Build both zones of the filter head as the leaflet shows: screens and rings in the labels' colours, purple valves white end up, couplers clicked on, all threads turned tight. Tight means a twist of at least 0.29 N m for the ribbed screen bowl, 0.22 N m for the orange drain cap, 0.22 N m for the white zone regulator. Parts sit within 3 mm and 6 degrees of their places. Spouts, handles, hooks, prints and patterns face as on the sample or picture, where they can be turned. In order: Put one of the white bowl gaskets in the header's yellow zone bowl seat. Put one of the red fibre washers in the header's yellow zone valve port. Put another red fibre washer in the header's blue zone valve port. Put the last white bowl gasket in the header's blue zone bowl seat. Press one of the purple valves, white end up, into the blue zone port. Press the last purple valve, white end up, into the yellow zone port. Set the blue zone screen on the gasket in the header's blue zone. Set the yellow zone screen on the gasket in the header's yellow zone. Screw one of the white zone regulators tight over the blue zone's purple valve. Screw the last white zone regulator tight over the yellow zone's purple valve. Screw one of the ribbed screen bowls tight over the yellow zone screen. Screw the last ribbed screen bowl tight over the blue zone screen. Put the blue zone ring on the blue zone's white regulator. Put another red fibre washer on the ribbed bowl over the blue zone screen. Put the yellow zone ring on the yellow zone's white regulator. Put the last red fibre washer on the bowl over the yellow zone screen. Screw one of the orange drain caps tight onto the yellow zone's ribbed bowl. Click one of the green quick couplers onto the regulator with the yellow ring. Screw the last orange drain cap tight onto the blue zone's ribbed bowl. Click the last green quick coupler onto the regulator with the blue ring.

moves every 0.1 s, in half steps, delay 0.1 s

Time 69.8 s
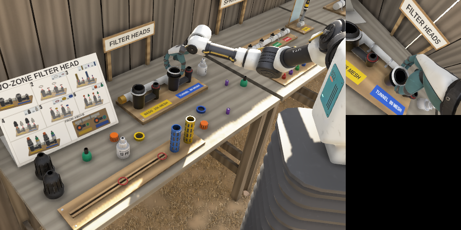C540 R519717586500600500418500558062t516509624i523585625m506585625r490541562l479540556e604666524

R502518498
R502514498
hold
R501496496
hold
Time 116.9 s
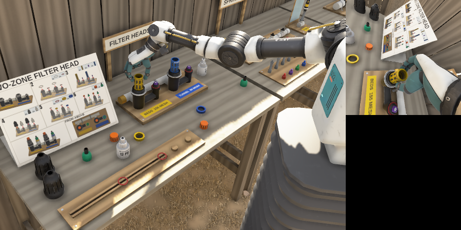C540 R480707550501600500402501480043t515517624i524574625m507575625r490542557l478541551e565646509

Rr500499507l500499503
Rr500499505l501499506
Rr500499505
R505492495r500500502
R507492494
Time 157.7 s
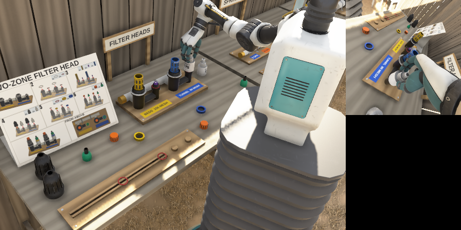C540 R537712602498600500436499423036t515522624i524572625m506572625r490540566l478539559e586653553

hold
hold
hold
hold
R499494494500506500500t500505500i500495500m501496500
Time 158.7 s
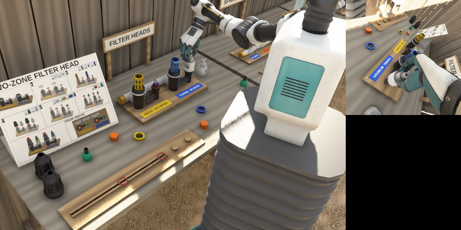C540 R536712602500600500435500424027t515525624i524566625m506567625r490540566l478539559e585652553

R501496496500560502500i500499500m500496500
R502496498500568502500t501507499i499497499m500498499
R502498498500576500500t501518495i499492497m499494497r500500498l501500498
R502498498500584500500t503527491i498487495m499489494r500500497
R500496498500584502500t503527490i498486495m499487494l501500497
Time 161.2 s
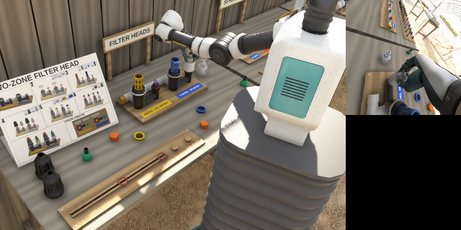C540 R536712603501600500598499518020t515528624i523562625m505564625r489543556l478542551e559655535

R501494496498530502500
R501494496500516502500
hold
hold
R503496495500500500500
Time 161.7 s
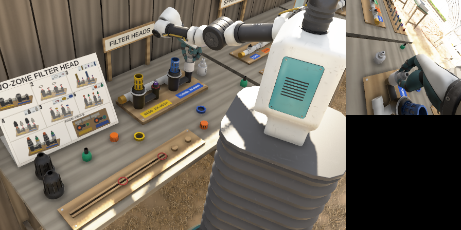C540 R536712603501600500600499501020t515529624i523563625m505564625r489543556l478542551e554647537

hold
hold
hold
Rt503525491i498485495m501487494
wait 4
R502494498498490502500t501514496i499492497m500493497
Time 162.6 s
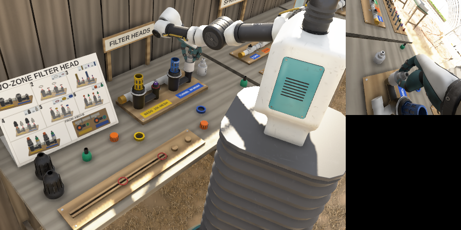C540 R536712603501600500600499501020t515528624i523562625m507564625r489543556l478542551e554646538

R499494496498478502500t500501500i500499500m500499500
R499494496500460500500t500498500i500502500m500502500
R499496496500446500500t500496500i500504500m500503500
R501496496500440500500t500493500i499508500m500506500r500499502l500499501
R502496498502428500500t500495500i500508499m500506499r500499504l500499504
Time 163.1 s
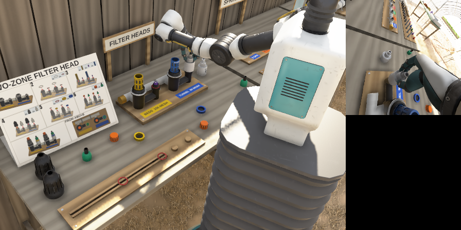C540 R536712603500600499593500538029t515524624i524568626m506569626r489542556l478541551e565664532

R502496498502414500500i500505500m500504500l500499503
R503496495500402500500t501500500i500501500m500501500r500499506l501499505
R502496498500398500500t500501500
R501496496500396500500i500499500m500499500r500499505l500500503
R501494496500394500500r500500502l500500502
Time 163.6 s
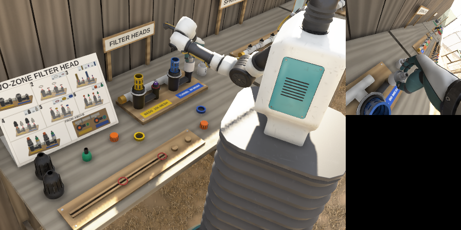C540 R536712603501600500538500592035t515522624i523572626m506572625r490541563l478540557e583678527

R499494496500396502500r500500502
R499496496498396502500
R499496496498398500500l501500501
R500496498500394500500
R500494498500420502500
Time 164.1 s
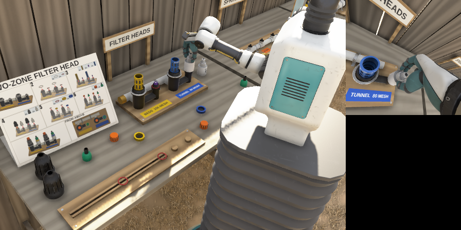C540 R536711602501600501445500584035t515522624i524572626m506572625r490540566l478540559e611678534

R500494498498462502500l500499501
hold
hold
hold
hold
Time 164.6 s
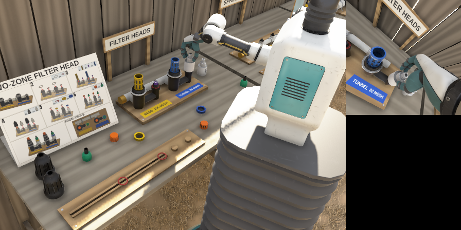C540 R536711602500600500425500566035t515522624i524572626m506572625r490540566l478539560e620672540

hold
R500498498
hold
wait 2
R501496496500504500500t500504500i500495500m500495500
R501496496500510500500
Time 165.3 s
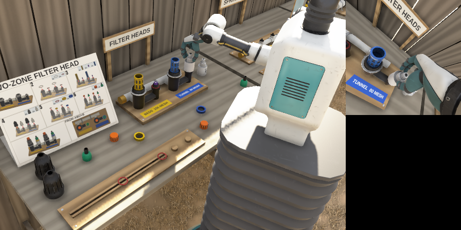C540 R536711602500600500425500567034t515522624i524572626m506572625r490540566l478539560e619672540

R499498496500512500500t500504500i500494500m500495500
R499498496500520500500t500504500i500494500m500495500
R500498498500552500500i500494500m500500499
R500498498500584500500t500504501i500497500
R500498498500600500500t501505499i499497499m500496499l501500499
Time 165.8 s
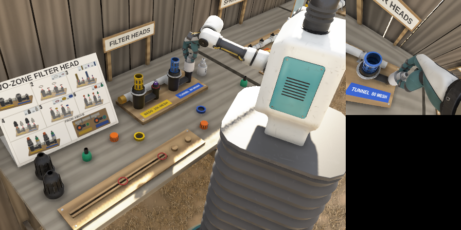C540 R536711602500600500449500586024t514527624i524564626m507567625r490540566l478539560e616676537

R500498500502604498500t503516495i498492497m499490497r500500498l501501498
R502498500502604498500t503525491i498487495m499485495r500500497l501500497
R502496500500604498500t503526490i498486495m499485494l501500497
R504496499500604498500t503526490i498485495m500484494r500500497l501500497
R503496497502604498500t502523492i497488496m500486495r500500497
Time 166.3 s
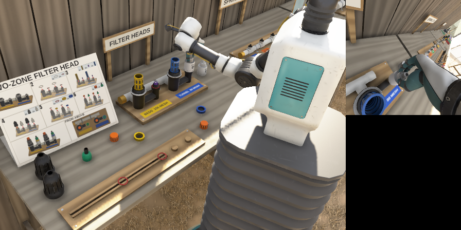C540 R535712603500600499541501591020t515530624i525562625m506566625r490540563l479539557e588680527

R503496495502600500500t502520493i497490497m499488496l500500498
R505496495500596500500t505524491i497489496m499485494r500500497l500500498
R506496492498580500500t508526490i497487495m498483493l500500498
R506496490498560498500t511526490i497489496r500501497l500501498
R506496488498550500500t514526490m498481492l500501498
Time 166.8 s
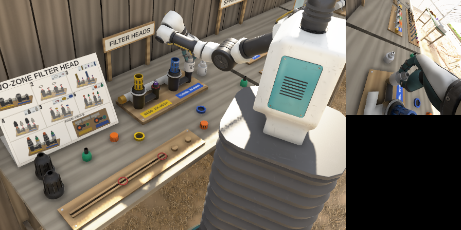C540 R535712604500600501594500533018t506530623i524559624m507568626r490540559l479539553e565664532

R503492493500488502500t516526490r500501498
Rt518526490i497489496r500501498l500501499
hold
hold
Rt515527490i496487495m498482493r500502499l500501499
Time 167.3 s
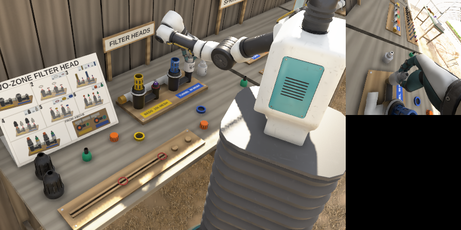C540 R535711603500600501594500534019t509530623i525561625m507567626r490542556l478541551e564663532

R502494498500498500500t511518495i497491497m499488496r500501500l500501500
R502492498500492500500t503504499i499498499m500497499r500499500l500500501
R503492495500488502500t500499500i500502500m501502500l500499501
Rt500497500i500503500m501504500r500499500
R502492498t501494500i500507500m500506499r500500501
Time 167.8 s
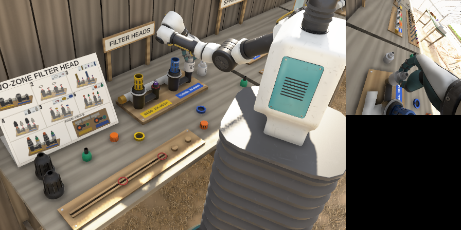C540 R536711603500600501592499540023t510528624i525564625m507569626r490541556l478541552e565665531

Rt503490500i500511500m500508499r500498503l501500502
Rt504492501i499510500m499503500r500499506l501498506
Rt504496501i499505500m499501500l501499505
Ri499500500r500500503
R502492498500494500500t502497500i500502500m500503500r500500502l500500502
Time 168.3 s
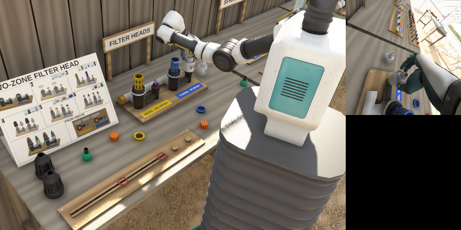C540 R535711603500600501592500539041t514519625i524575625m506575626r490540562l478539557e565665532

R502478498500480500500r500500502
R502466498500464500500i500503500r500500502l500500502
R502466498500448500500t500499500r500500502
R503472497500438500500r500500502l501500501
R504474499500434500500
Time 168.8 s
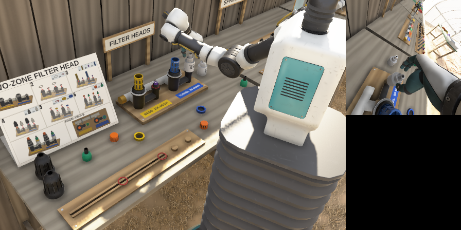C540 R535705603500600501575500566046t515516624i524577625m506578626r490540565l478539559e571670530

R502474502500434500500
R502474502500436498500
R505476503500434498500
R508478506500434500500
R512482509498436502500
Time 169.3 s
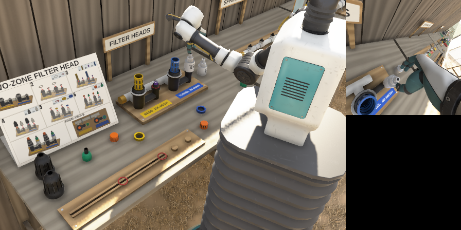C540 R536699605501600500524500597047t515516624i524577625m506578626r490540566l479539560e587677531

R515490513498436500500
R516498515500434500500
R513504513500436502500
R513506513500436502500
R511508514500434500500
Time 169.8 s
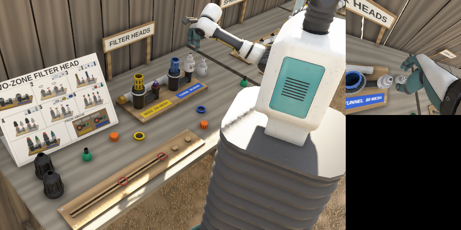C540 R540699609500600500464500593047t515516624i524577625m506578626r490540566l479539560e611673540

R511508514500434500500
R511510514498436502500
R513512513498438502500
R513512513500436500500
R514514515500438500500
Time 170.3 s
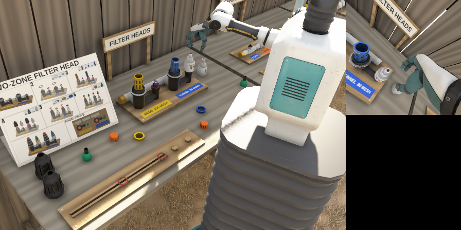C540 R543703613501600500414501551047t515516624i524577625m506578626r490540566l479539560e627658551

R517522523500446500500
R523536530500460502500
R534554542500478502500
R540564548
R539560545
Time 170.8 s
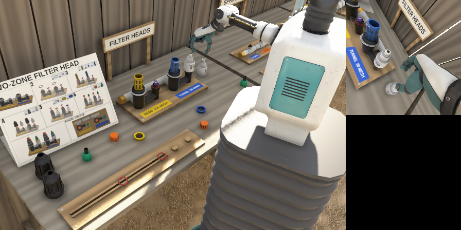C540 R551715623500600500403500523047t515516624i524577625m506578626r490540566l479539560e619657553

R527542531
R515520513
hold
hold
hold
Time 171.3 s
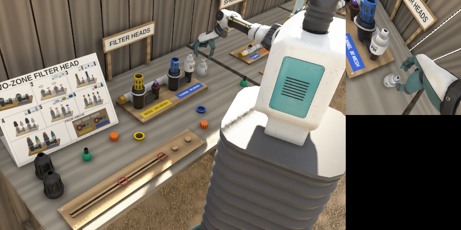C540 R554722628500600500403500523047t515516624i524577625m506578626r490540566l479539560e613657554

hold
hold
R501494496
hold
hold
hold
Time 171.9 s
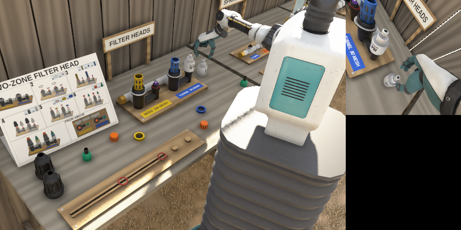C540 R555721627500600500403500523047t515516624i524577625m506578626r490540566l479539560e614657554

R503508493t500503500i500499500m500498500
R504522491t501512498i499494499m500494498r500501498l500500499
R502536491t500507499i499497500m500496499r500501500
R501538494t501516497i499492499m500492498r500501498l500500498
R499530496t499495501i500501500m500502501r500500501l500500501
R499516496
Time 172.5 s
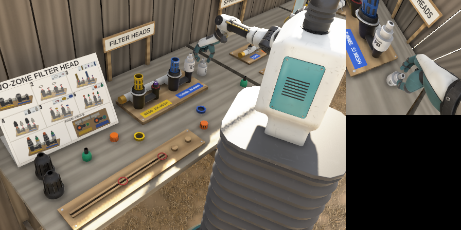C540 R555729627500600500403500523032t515526623i523573625m506572624r490541565l479539558e610659552

R501506494t499489502i501504501
R501500496
Rt500498500
hold
Rt501507500i500494500m500495500
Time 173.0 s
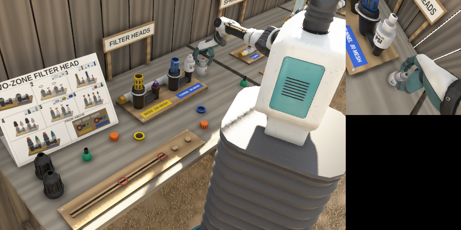C540 R555732627500600500403500523042t514518625i524575626m506575625r490541566l479539560e608660552

R502496498t501506500
R500496498i500494500m500495500
Rt500505500i500494500m500495500
R499496496i500494500m500495500
Rt500504500i500494500m500495500
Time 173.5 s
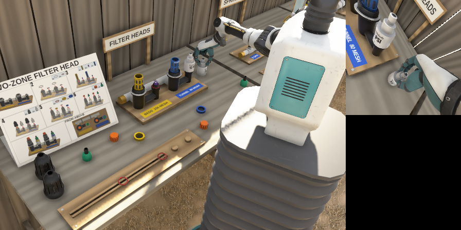C540 R555732627500600500403500523027t515526625i524566626m506568625r490541566l479539560e607659552

Rt499500500i500498500m500495500
Rt500505499i499496499m500498499
Rt501517495i498492497m500494497r500500498l500500498
Rt503527491i498487496m499490495r500500497
Rt503530489i498486495m499488495l501500497
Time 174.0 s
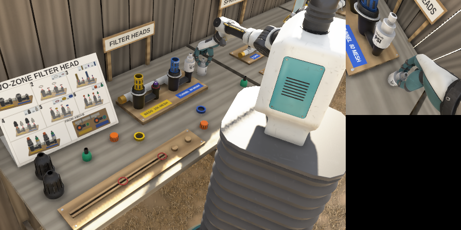C540 R555732627500600500403500523022t515527624i523563626m507565625r490541565l479539559e606659552

Ri498485495m499487495r500500497
Rr500500497l501501498
Rl500500498
R501494496r499500497l500500498
hold
Rr500501497l500501498
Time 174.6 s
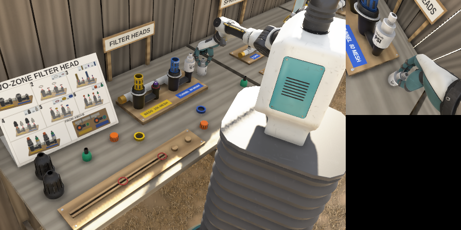C540 R555732627500600500403500523021t515529624i524563626m506565625r490540560l479540555e606659552

hold
hold
R490462492500502500500r500501498l500501498
R475432489500504500500
R449422483500504500500
R425430476500506500500r499501499
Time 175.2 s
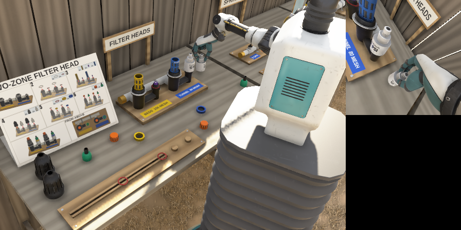C540 R551724626500600500403500525021t515529624i524563626m506565625r490542556l478541551e611660552

R406438472500506500500
R402444473500506500500
R402446475500506500500
R404446475500506500500
R407450470500506500500
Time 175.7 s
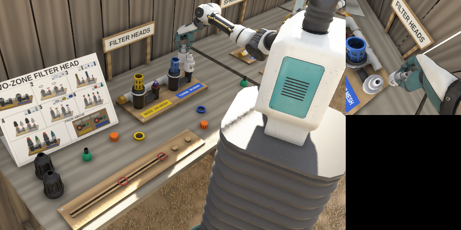C540 R526709620500600500405500530021t515529624i524563626m506565625r490543556l478542551e598662550

R411452461
R423458440500504500500
R437466420502506500500
R457482401502506500500
R471490392500506500500
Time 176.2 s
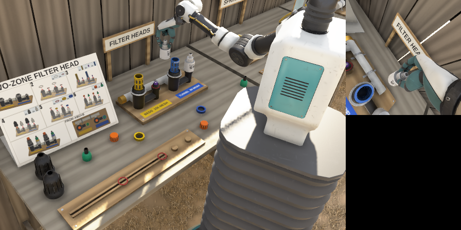C540 R505699605500600500406500535020t515529624i524563626m506565625r490543556l478542551e582665543

R482496391500506500500
R481496389500506500500
R481500387498506500500
R482504393498504500500
R487518415500504500500
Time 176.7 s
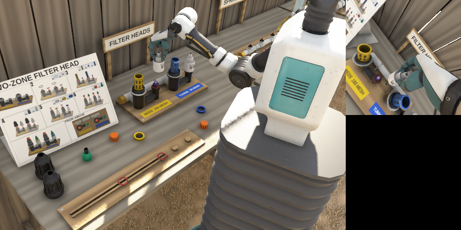C540 R500699576500600500409500540020t515529624i524563626m506565625r490543556l478542551e582679525

R491528441t504527490i497484494
R497520470500502500500
hold
hold
hold
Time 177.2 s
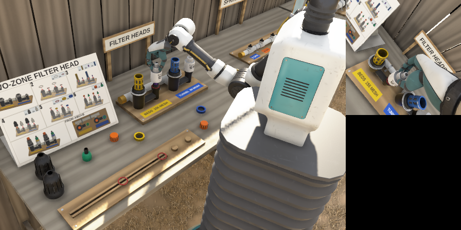C540 R498704566500600500409500542021t515528624i523563625m506565625r490543556l478542551e580684513

hold
R499496496
R499500496
R501508496
R501514496
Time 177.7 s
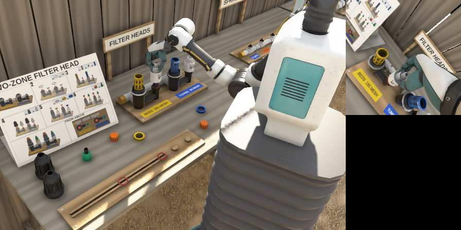C540 R498704566500600500409500542021t515528624i523563625m506565625r490543556l478542551e580684513

R502514498
R500510498
R500510498
R501510496
R501510496
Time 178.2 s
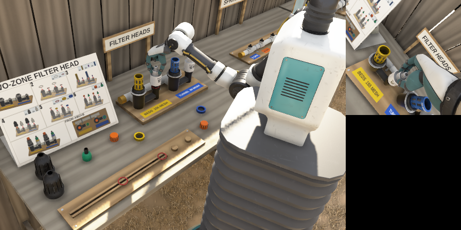C540 R498709566500600500409500542021t515528624i523563625m506565625r490543556l478542551e581685512

R502506498
R502502498
hold
hold
R499500496500518498500
R499500496498542498500
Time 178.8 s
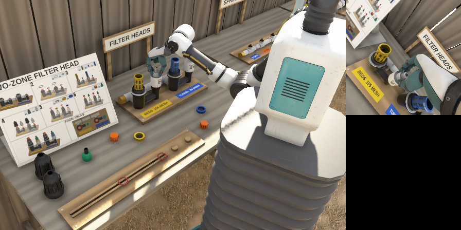C540 R498710566500600500409500542020t515528624i523562625m506564625r490543556l478542551e582685512

R500500498498566500500
R500500498500586500500
R500500498500596498500
R500500498500598498500
R502500498500598498500
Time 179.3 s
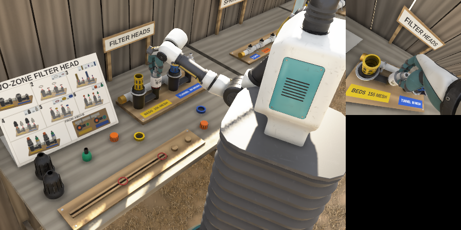C540 R498710566500600499451501587020t514528624i523562625m506564625r490543556l478542551e573685501

R501500496500598500500
R501500496500598500500
R501500496500598498500
R501500496500598498500
R503500495500596498500
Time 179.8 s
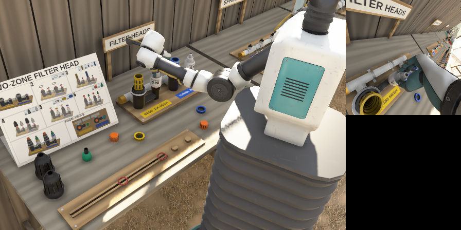C540 R498710566499600499545501589020t514528624i523563625m506565625r490543556l478542551e553671502

R503500495500588500500
R501500496500580500500
R503500493500562500500
R503498493498534500500
hold
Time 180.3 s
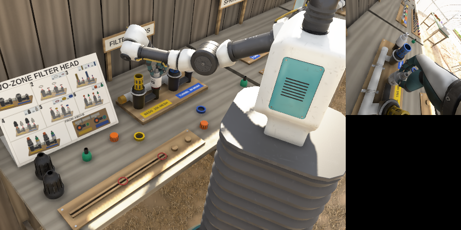C540 R498710567499600501590501543020t514528624i523563625m506565625r490543556l478542551e542654510

hold
R501496496500500500500
hold
Rt505528490i498485495m500487494
hold
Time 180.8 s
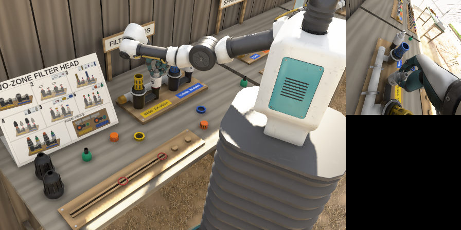C540 R498710566499600500592501539020t515528624i524563625m506564625r490543556l478542551e541652511

R502496498
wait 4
R501498496500490500500t503516495i498492497m500493497
R501500496500478500500t500502500i500499500m500499500
R499500496500454500500t500498500i500502500m500502500
R499500496500430500500t499496500i500503500m500504500
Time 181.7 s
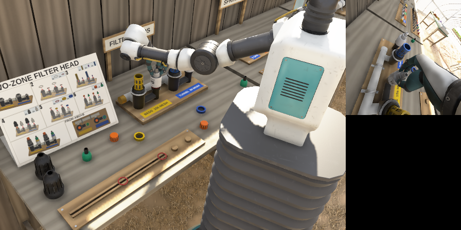C540 R498710567499600500587501549023t516527624i524564626m506565625r490543556l478542551e542655510

R499500496502412500500t499494500i500508500m500507500r500499502l500499501
R502498498502402500500i499508500m500507500r500499504
R502496498502396500500t500497500i500505500m500504500l501498505
R501496496502394500500m500500501r500499506l501499504
R501496496502392498500t500501500i500499500m500498500
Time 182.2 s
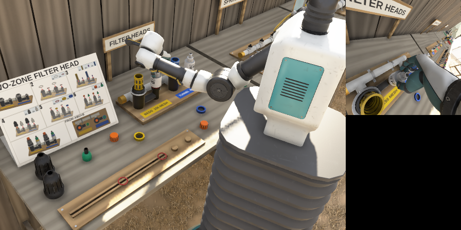C540 R498710566500600499519501598037t515521624i524572626m506573625r490541560l478540554e558676500

R502496498500392500500r500500503l500500502
R500496498500392500500r500500502l500500502
R500496498500394500500r500500502
R500496498500394500500l500500502
R501496496500392500500r500500502
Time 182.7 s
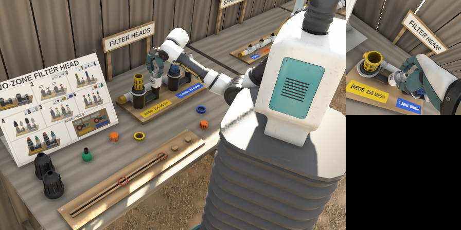C540 R498710566501600500428500570034t515522624i524571626m506571625r490541565l478540558e576685504

R501498496498390500500
R501496496498390500500l501500501
R502496498498392500500
R502496498498392500500
R502496498498394500500
